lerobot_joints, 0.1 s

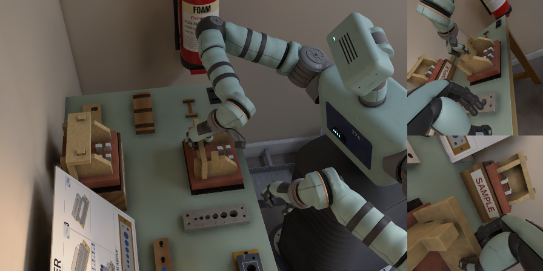R joints 117 65 -85 122 122 -132 140, 501 -200 937, -15 -32 -94, 94 -35 -4, 10, tips 14 25 105, 21 47 106, 6 48 105. L joints 98 77 -58 126 124 -71 25, 441 100 972, 0 0 -100, -36 93 0, 23, tips 12 -21 104, 20 -57 105, 6 -58 105. Torso joints 132. Base. Camera 920 587 1931, -33 -60 -73, -88 48 1
{"right_j1.pos": 116.9, "right_j2.pos": 65.2, "right_j3.pos": -85.3, "right_j4.pos": 122.1, "right_j5.pos": 122.2, "right_j6.pos": -131.6, "right_j7.pos": 139.7, "right_grip.pos": 12, "right_thumb_x.pos": 13.8, "right_thumb_y.pos": 25.0, "right_thumb_z.pos": 104.6, "right_index_x.pos": 21.0, "right_index_y.pos": 47.3, "right_index_z.pos": 105.7, "right_middle_x.pos": 5.9, "right_middle_y.pos": 47.6, "right_middle_z.pos": 105.1, "left_j1.pos": 98.0, "left_j2.pos": 77.1, "left_j3.pos": -57.5, "left_j4.pos": 126.5, "left_j5.pos": 123.6, "left_j6.pos": -70.6, "left_j7.pos": 25.4, "left_grip.pos": 29, "left_thumb_x.pos": 12.4, "left_thumb_y.pos": -21.5, "left_thumb_z.pos": 104.0, "left_index_x.pos": 20.2, "left_index_y.pos": -57.1, "left_index_z.pos": 105.2, "left_middle_x.pos": 5.7, "left_middle_y.pos": -57.5, "left_middle_z.pos": 105.2, "t1.pos": 132.2, "forward.pos": 0.0, "left.pos": 0.0, "turn_left.pos": 0.0}

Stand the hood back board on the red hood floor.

{"right_j1.pos": 115.5, "right_j2.pos": 64.7, "right_j3.pos": -85.8, "right_j4.pos": 122.7, "right_j5.pos": 120.5, "right_j6.pos": -130.8, "right_j7.pos": 140.3, "right_grip.pos": 0, "right_thumb_x.pos": 16.6, "right_thumb_y.pos": 43.0, "right_thumb_z.pos": 98.6, "right_index_x.pos": 18.4, "right_index_y.pos": 37.4, "right_index_z.pos": 101.8, "right_middle_x.pos": 5.2, "right_middle_y.pos": 40.6, "right_middle_z.pos": 102.1, "left_j1.pos": 98.0, "left_j2.pos": 77.1, "left_j3.pos": -57.5, "left_j4.pos": 126.5, "left_j5.pos": 123.6, "left_j6.pos": -70.5, "left_j7.pos": 25.4, "left_grip.pos": 29, "left_thumb_x.pos": 12.9, "left_thumb_y.pos": -20.9, "left_thumb_z.pos": 104.0, "left_index_x.pos": 20.2, "left_index_y.pos": -57.1, "left_index_z.pos": 105.2, "left_middle_x.pos": 5.7, "left_middle_y.pos": -57.6, "left_middle_z.pos": 105.2, "t1.pos": 132.2, "forward.pos": -0.1, "left.pos": 0.0, "turn_left.pos": 0.0}
